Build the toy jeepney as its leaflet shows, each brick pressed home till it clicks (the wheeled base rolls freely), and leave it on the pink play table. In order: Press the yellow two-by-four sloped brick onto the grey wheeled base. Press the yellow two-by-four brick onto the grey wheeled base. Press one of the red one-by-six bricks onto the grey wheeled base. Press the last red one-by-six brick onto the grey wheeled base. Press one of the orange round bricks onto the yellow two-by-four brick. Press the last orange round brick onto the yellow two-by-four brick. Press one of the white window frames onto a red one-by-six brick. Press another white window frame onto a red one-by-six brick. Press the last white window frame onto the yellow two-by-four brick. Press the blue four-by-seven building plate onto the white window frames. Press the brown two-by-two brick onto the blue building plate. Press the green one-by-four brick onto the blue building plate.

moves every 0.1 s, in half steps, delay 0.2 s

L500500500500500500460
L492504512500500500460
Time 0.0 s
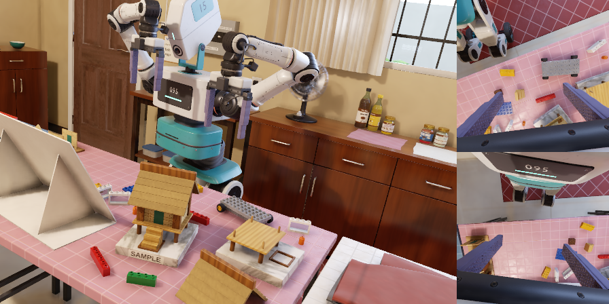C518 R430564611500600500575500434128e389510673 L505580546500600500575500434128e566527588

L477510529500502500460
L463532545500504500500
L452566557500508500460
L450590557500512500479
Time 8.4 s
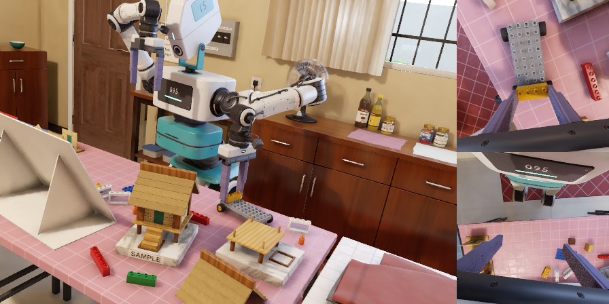C518 R430564611500600500575500434128e389510673 L518631539500600499430500429063e576545584

L502524504
L502530504
hold
hold
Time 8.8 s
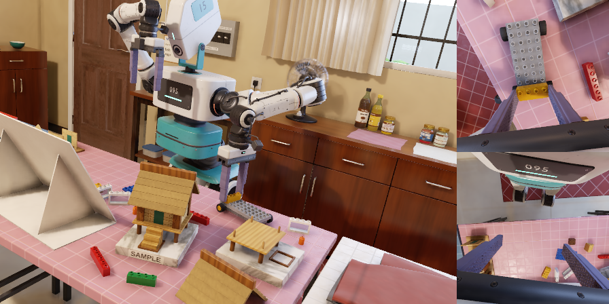C518 R429564611500600500575500434128e389510673 L517632539500600500430500429063e576546583

L504526504
hold
hold
hold
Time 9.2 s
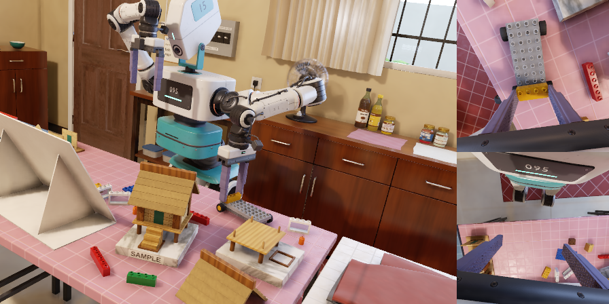C518 R429565611500600500575500434128e389510673 L517632539500600499430500429063e576546583

L502514502
L502504500502500500513
L502500498
hold
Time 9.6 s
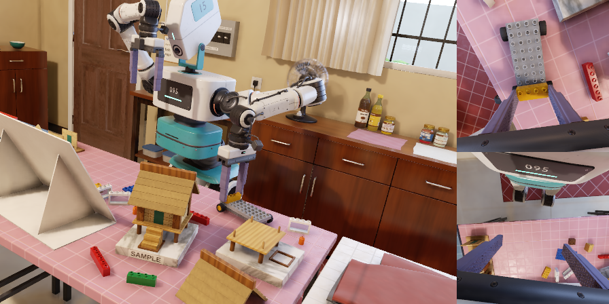C518 R430565611500600500575500434128e389510673 L518632539500600499430500429063e576546584

hold
L500496502
L500478500
L498458500500500500509
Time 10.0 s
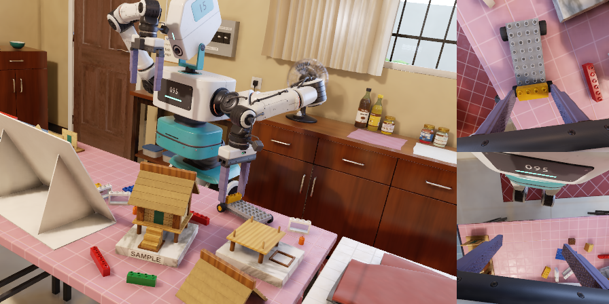C518 R430564611500600500575500434128e389510673 L518631539500600500430500429076e576546583

L494442498
L486436498
L464432493500498500500e485500476
L442432486e467502453
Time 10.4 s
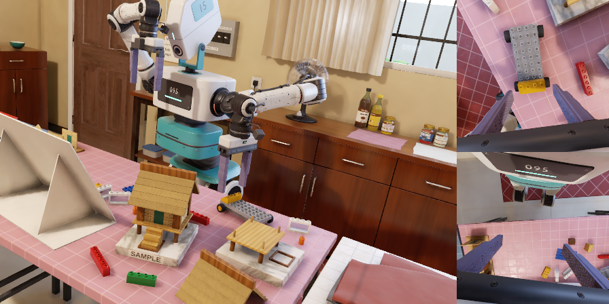C518 R430564611500600500575500434128e389510673 L516619539500600500430500429085e576545584

L428444484500496500500e456492447
L424460484e441456460
L421470482500496500500e427432472
L405478479500494502500e411432471
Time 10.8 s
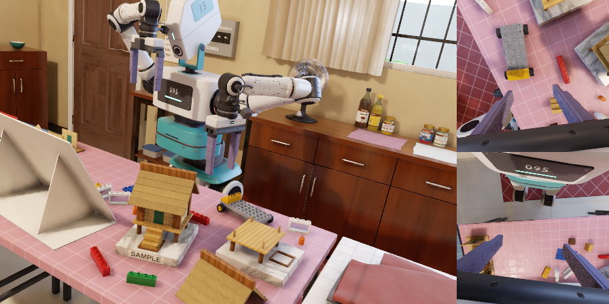C518 R430564611500600500575500434128e389510673 L500606535501600500432501427085e566540575

L391486477500494502500
L385496477500494502500
L383506477e395478463
L387520475498496502500e405512451
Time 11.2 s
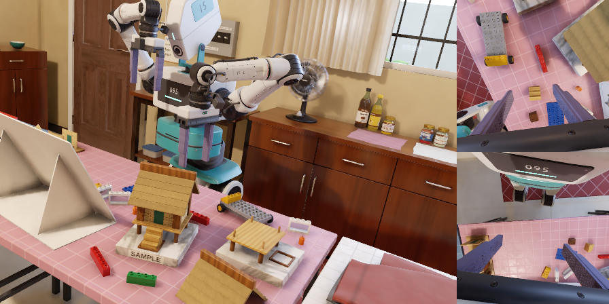C518 R430564611500600500575500434128e389510673 L476603530501600501435501424085e543526567

L393532475498494502500e418540446
L409548477e429544456
L428558484498498504500e441532472
L458550491498498504500
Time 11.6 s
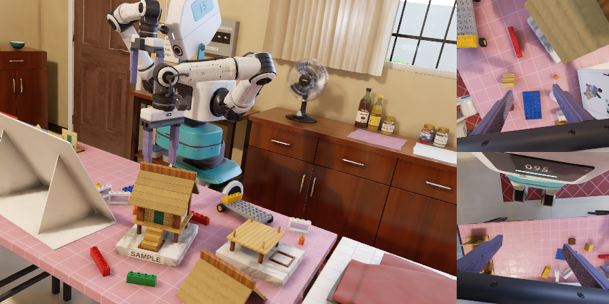C518 R430565611500600500575500434128e389510673 L456610526502600501437501422085e523532557

L482538493
L496522496
hold
hold
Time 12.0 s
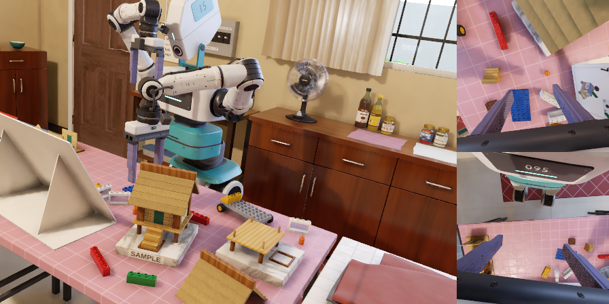C518 R430564611500600500575500434128e389511673 L450618525500600500438500422085e517535554

hold
B500500499
B500500490
B500500475
L496500500 B500500458
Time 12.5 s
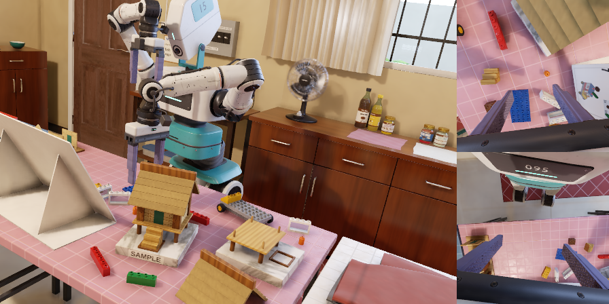C518 R429564611500600500575500434128e389511674 L450618524500600500438500422085e517535554

R498500502 B500500445
L496500502 B500500438
B500500438
B500500444
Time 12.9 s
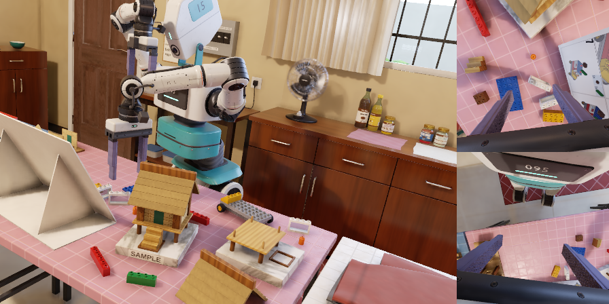C518 R421565618500600500565500424128e391511688 L429618530500600500427500431085e497535549

B500500454
L502500498 B500500469
B500500487
R502500498 L504500498
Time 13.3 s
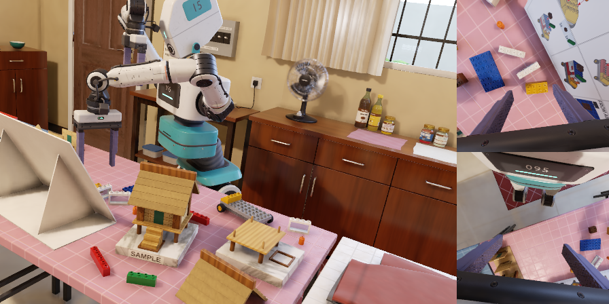C518 R413564629500600500551500414128e394511700 L406618540500600500417500445085e479535548

hold
hold
hold
L500514500
